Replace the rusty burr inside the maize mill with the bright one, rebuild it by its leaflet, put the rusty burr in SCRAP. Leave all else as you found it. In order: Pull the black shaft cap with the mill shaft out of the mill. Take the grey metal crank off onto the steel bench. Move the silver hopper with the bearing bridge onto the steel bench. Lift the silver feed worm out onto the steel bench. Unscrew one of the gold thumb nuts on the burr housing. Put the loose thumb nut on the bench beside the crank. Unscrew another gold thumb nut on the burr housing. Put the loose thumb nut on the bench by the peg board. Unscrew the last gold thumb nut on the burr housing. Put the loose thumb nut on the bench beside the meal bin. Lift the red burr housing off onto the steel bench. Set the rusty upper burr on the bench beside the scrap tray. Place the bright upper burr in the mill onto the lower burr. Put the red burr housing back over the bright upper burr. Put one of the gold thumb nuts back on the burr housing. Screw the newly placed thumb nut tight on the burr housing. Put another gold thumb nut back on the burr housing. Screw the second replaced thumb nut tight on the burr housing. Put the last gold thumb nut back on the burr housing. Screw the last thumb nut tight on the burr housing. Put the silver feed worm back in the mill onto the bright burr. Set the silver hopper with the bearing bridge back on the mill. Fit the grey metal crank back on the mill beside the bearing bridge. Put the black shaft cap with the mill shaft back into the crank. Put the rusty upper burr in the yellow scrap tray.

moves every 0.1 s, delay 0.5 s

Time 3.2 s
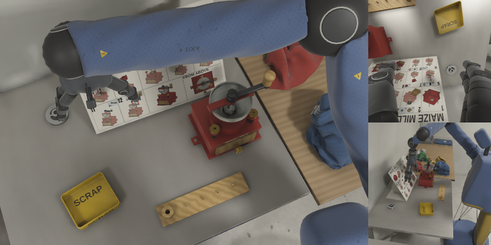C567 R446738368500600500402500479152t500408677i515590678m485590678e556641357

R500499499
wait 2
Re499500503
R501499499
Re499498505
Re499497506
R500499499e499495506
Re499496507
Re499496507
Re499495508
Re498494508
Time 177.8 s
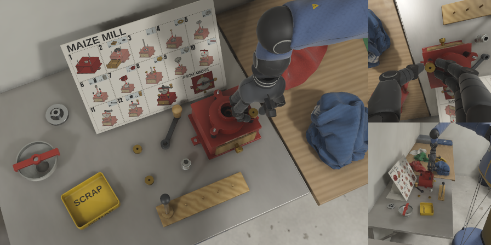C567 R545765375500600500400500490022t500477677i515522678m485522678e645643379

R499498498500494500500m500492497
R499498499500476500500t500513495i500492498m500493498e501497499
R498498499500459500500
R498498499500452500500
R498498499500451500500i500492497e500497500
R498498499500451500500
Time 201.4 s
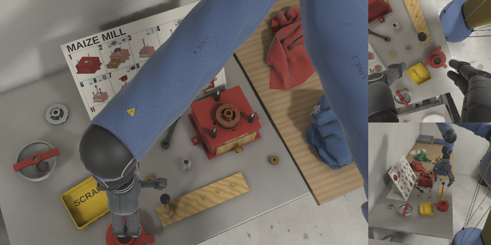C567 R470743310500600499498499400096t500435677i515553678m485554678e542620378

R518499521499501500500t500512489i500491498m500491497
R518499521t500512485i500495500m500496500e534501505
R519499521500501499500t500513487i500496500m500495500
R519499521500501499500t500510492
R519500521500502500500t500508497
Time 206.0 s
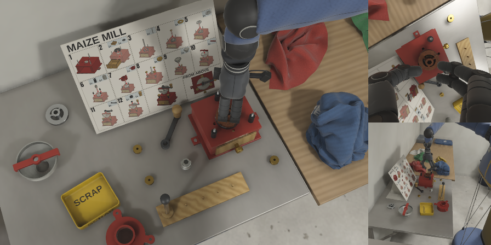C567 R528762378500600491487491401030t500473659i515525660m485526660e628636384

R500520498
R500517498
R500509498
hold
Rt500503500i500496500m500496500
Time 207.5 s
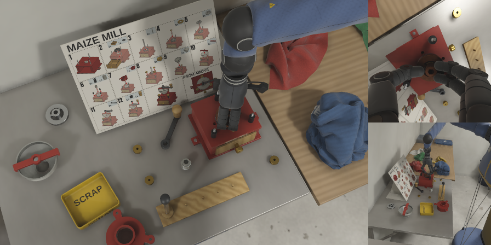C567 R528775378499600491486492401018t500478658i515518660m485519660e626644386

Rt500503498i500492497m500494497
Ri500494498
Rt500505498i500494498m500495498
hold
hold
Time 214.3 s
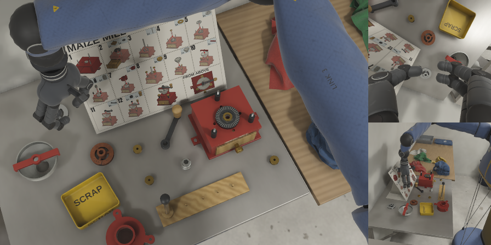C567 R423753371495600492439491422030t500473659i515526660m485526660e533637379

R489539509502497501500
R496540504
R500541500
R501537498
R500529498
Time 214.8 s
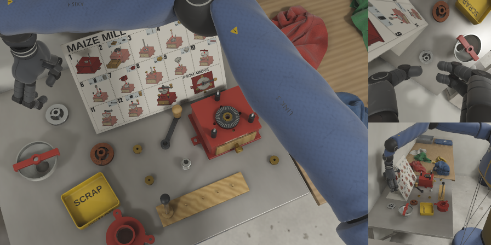C567 R404762388497600491457490410030t500473659i515526660m485526660e510642367

R500516498
hold
hold
hold
hold
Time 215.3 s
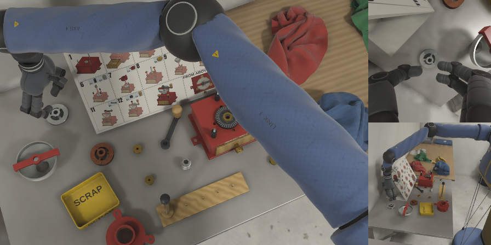C567 R402782390497600491459491409030t500473659i515526660m485526660e503656363

hold
hold
hold
hold
R501499498
hold
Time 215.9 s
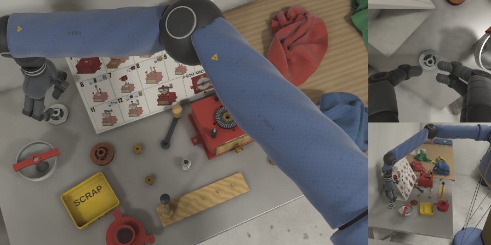C567 R402784390496600492458491409030t500473659i515526660m485526660e503659363

hold
R500499499
hold
R500501499500502500500
R501509497500516500500e500513500
R502517495500528500500e504522503
R502522495500526500500e502525502
R501523497500516500500
R499520498
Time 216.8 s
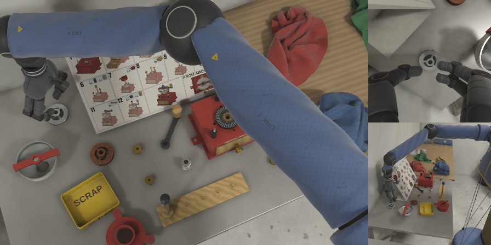C567 R402785390496600492458491409030t500473659i515526660m485526660e503659363

R499515498t500504500i500495500m500496501
R500510498
Rt500504500i500495500m500495500
Rt500502501i500495500m500494500
Rt500502501i500495500m500494500
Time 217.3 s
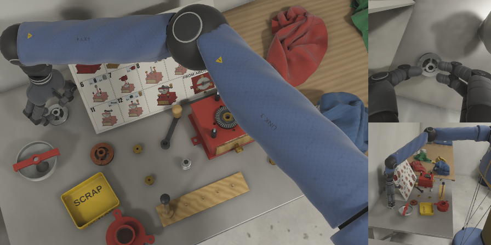C567 R403794389494600493431491428030t500473659i515526660m485526660e506668365

Rt500502501i500495500m500499500
Rt500503500i500500499m500501499
Rt500503500
Rt500499500i500499499m500499499
Rt500499500i500495499m500496499
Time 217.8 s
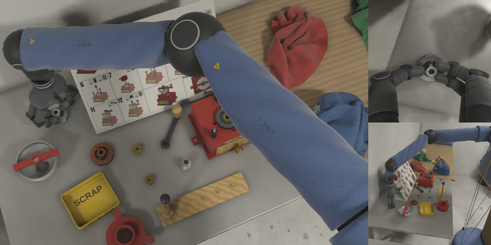C567 R403798389494600494430492429021t500477658i515520660m485521660e505671364

Rt500502499i500493498m500493498
Rt500504499i500493498m500493498
Rm500495498
Rt500505499i500494498m500495498
hold
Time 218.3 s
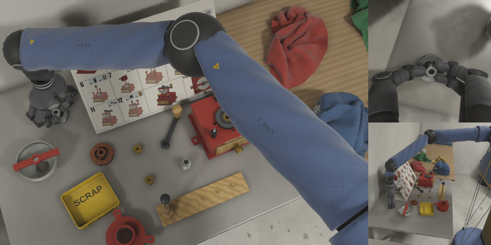C567 R403798389494600494430492429017t500481657i515519660m485521660e505671364

hold
R501487499
R501474499
R501463499
R501461498
R500460498
R500461499
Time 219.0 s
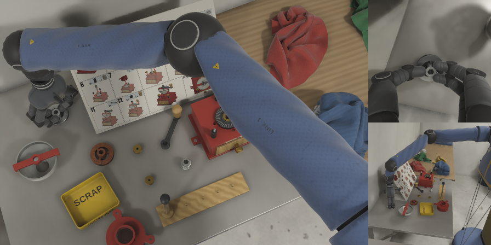C567 R402798389494600494430491429014t500480657i515516660m485518660e505671364

R499463499e497478498
R499461499
R500462498
R500462498
R500462499
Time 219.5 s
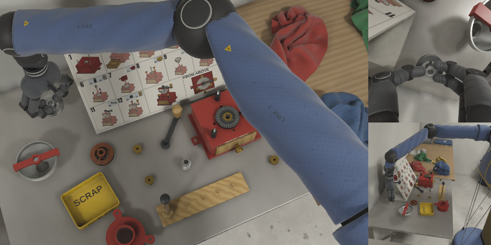C567 R403780389494600494430491429014t500480658i515516661m485518660e509660367

R500461499
R500462499e496477494
R501462498e496470492
R506464498500501500500e502471496
R514468497
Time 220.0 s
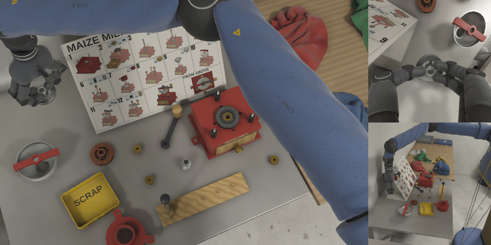C567 R403761389494600494430491429014t500480658i515516661m485518660e511648368

R529478497500503500500
R541489495499504499500
R551496495499505499500
R554499494499505499500e552499523
R556502493499505500500e552499521
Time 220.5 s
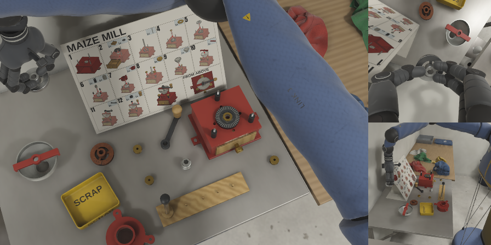C567 R405740389493600494430491430014t500480658i515516661m485518660e516631368

R555504492499504499500
R555507493499504499500
R555508493499505499500
R555509494499505499500
R555509494499505499500e549505509
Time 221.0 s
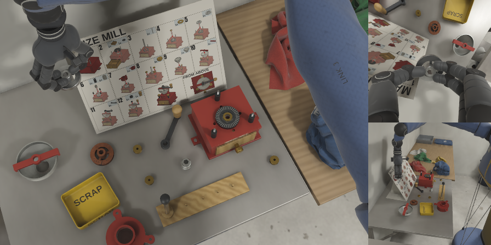C567 R428738387493600495424491435014t500480658i515516661m485518660e537628378

R555509494499505499500
R554508493499504499500
R554509493500504499500
R554509493500505500500e552508501
R555509494499505500500e553508499
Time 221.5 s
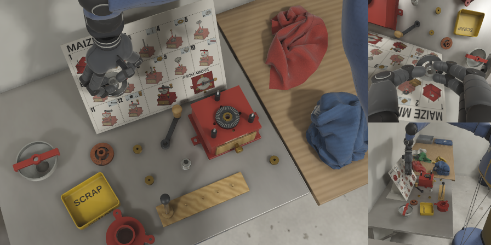C567 R457743384493600495419491442014t500480658i515516661m485518660e565630387

R555508494499505499500e552508497
R554508494499505499500e552510495
R554509493500505499500e553511493
R554508493500504499500e554512491
R552509494500504499500e552512489
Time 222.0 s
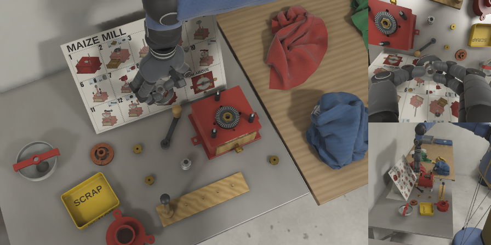C567 R486748381492600496414491449014t500480658i515516661m485518660e593632389

R544512495499504500500e544511488
R532517496499503500500t500505497i500494497m500496499
R519525497500502499500
R510532498
R503532498
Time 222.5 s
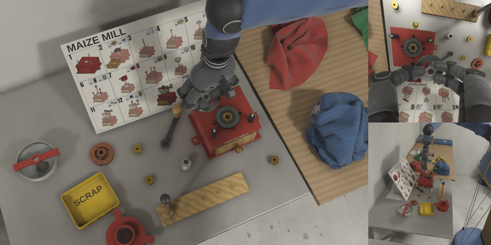C567 R516753378492600496410491457014t500480658i515516661m485518660e622637386

R501527498e501523502
R500515498
hold
hold
hold
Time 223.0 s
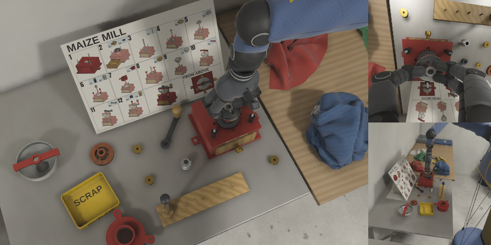C567 R528767377493600496409492460014t500480658i515516661m485518661e635644383

hold
hold
hold
hold
hold
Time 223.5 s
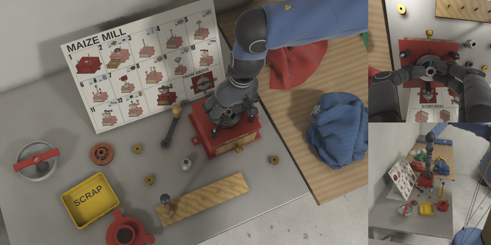C567 R528773377493600496409492460014t500480658i515516661m485518661e635650383

hold
hold
R499498499
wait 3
R500498499500499500500
R500498499500498501500
R500499499
R500500499501499500500
R500502499
R499502498
R500502498
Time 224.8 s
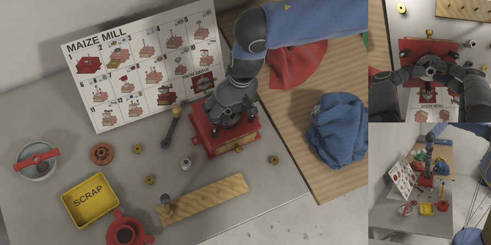C567 R528773377492600496409491459014t500480658i515516661m485518661e635650383

R500502498
R500502499
R500498499
hold
hold
